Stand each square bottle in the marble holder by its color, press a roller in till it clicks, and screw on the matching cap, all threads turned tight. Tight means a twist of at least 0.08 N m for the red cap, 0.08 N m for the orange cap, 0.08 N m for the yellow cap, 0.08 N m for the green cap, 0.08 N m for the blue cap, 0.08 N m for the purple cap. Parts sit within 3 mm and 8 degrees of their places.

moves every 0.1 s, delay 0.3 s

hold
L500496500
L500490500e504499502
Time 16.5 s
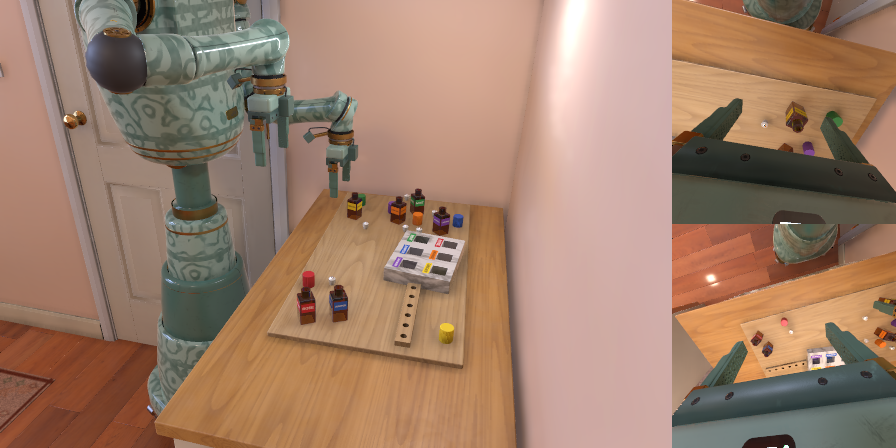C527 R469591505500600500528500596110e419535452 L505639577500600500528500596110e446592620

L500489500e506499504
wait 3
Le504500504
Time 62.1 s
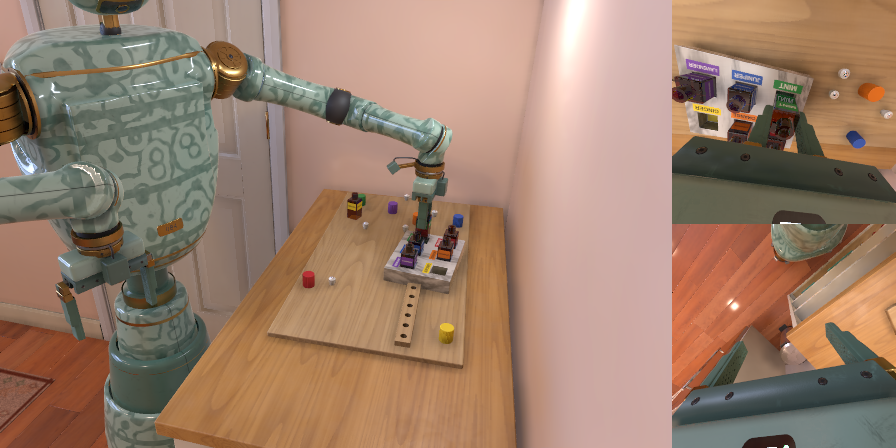C527 R415628417500600500566500575110e349565386 L555645534500600500537500593031e503584583

L499513501
L500509500
L500505500
hold
hold
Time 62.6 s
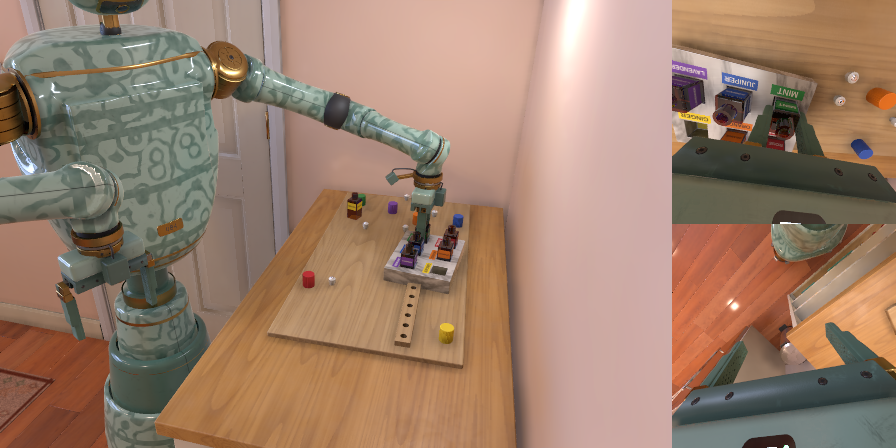C527 R415628417500600500566500575110e349565386 L555652534500600500536500593031e502587582

L500500500500500500511
hold
hold
hold
L499496500
L499478500
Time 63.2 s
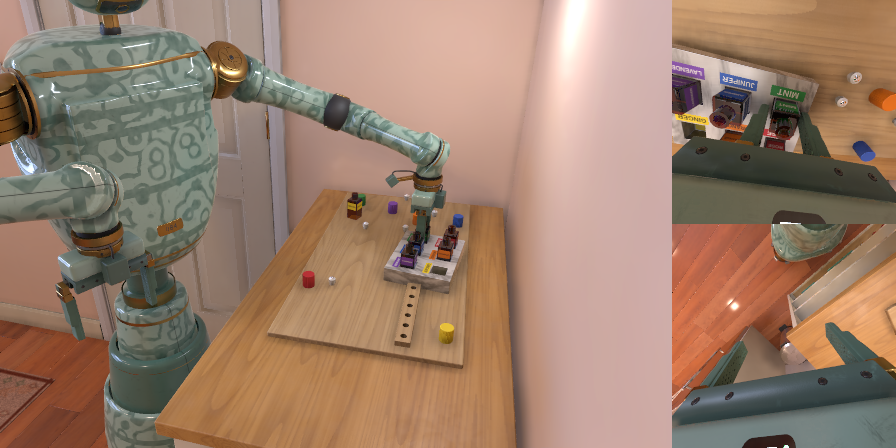C527 R415628417500600500566500575110e349565386 L556653534500600500536500593042e502588582

L498460502
L490458513500502500500
L479468526500503501503
L468482540500504501500
L460493548500505501500
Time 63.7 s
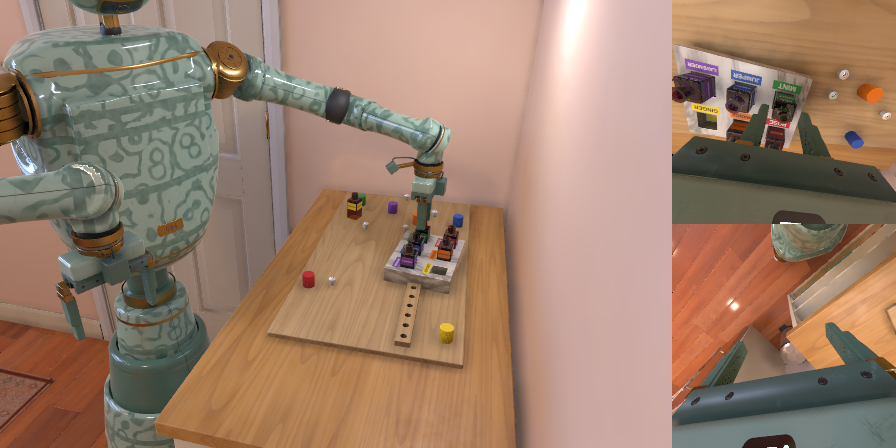C527 R415628416500600500566500575110e349565386 L555642534501600500537500593042e502584584

L456500553500506501500
L455503553500506501500
L456504553500506501500
L456504552500506501500
L460506549500505501500e475455509
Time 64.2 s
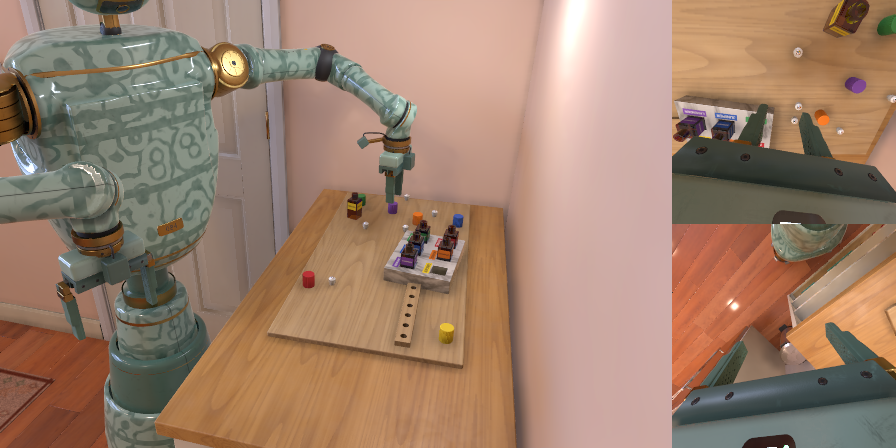C527 R415628417500600500566500575110e349565386 L536636557501600500545499589045e493561607

L465507542499504501500
L477508527
L489507513
hold
L500502501501500500500
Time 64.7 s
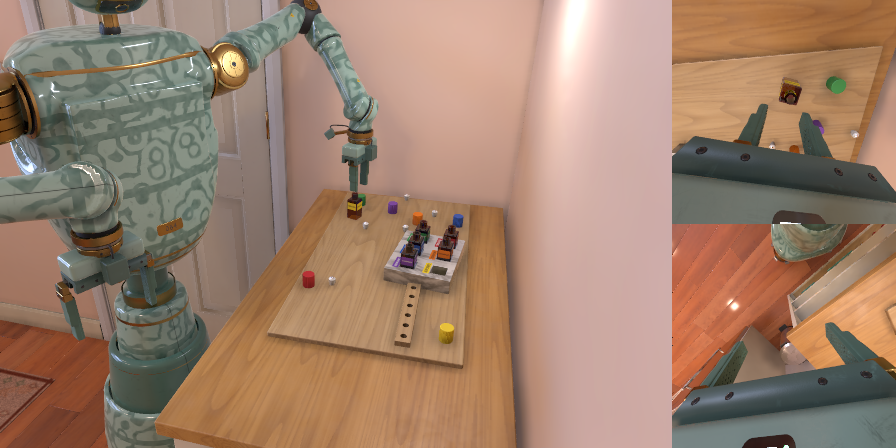C527 R415628417500600500566500575110e349565386 L516640580500600500553500585045e480532613

hold
hold
L500509500500501500500
L501519500
L501526500
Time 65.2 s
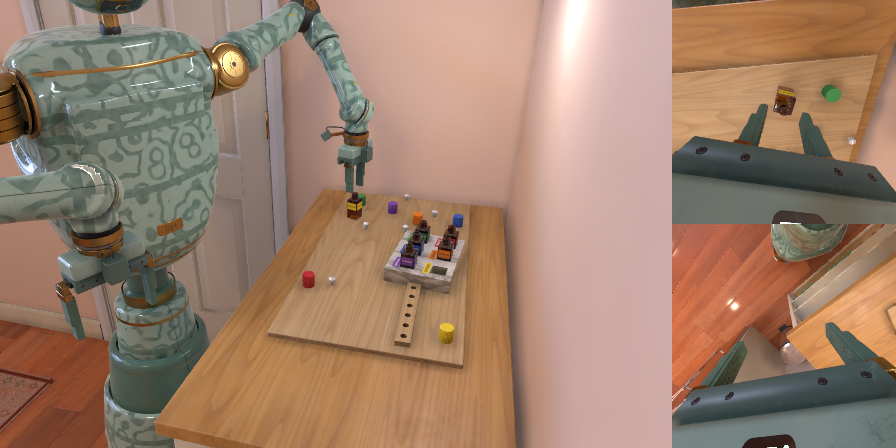C527 R415628417500600500566500575110e349565386 L515641582500600500553500585045e479531614

L500527500
L500522500
L499515500
L499507500
hold
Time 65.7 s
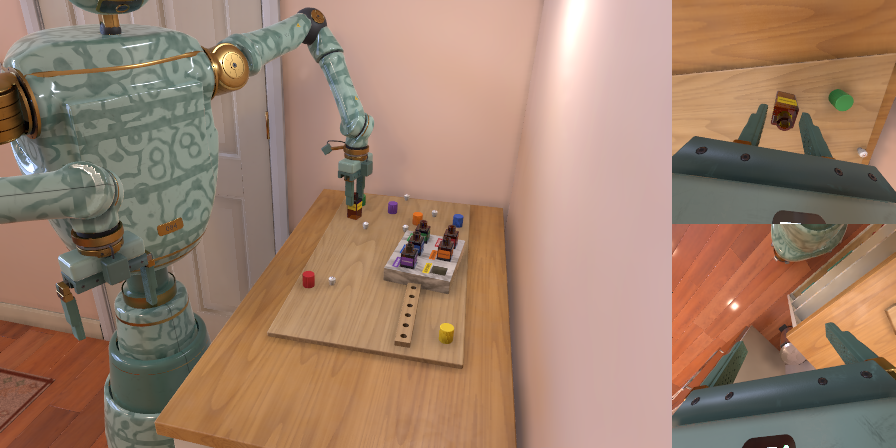C527 R415628417500600500566500575110e349565386 L515652582500600500554500584045e483539613

hold
L500499500500500500482
hold
hold
L500500500500500500494
hold
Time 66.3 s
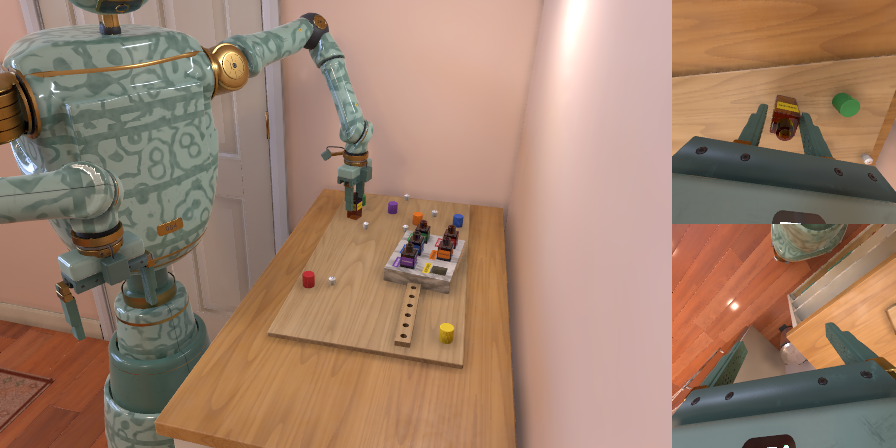C527 R415628417500600500566500575110e349565386 L515655582500600500553500584043e485542613

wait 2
L504482494500500500505
L508465486500499500500
L515459470500498500500
L521465457500498500500
L527473449500498500500
